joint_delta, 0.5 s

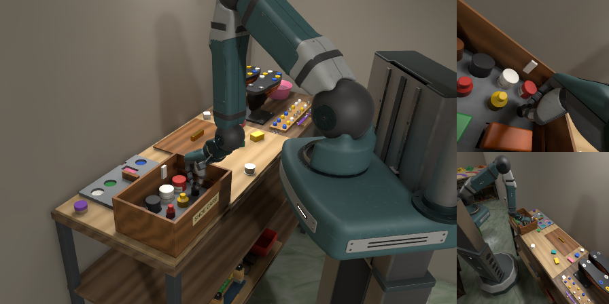R joints 59 53 132 -44 0, 290 -353 69, 1 -3 -100, 52 -85 4, 3, tips 16 34 124, 16 59 126, 7 45 63. Torso joints 770. Base. Camera 419 673 774, -18 -85 -50, -98 19 4

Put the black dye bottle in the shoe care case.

R498491504505501505t500495500i500504500m500500500 B500500500
